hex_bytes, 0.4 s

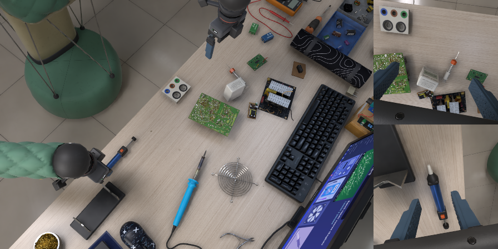R -189 971 271, 16 97 21, -80 0 60, 48. L 168 831 636, 0 100 0, 69 0 72, 110. Base. Camera 1036, 6 92 39, 100 -7 0

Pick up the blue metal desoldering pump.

804802A1A80080080090C7FB802804800800800000800800800
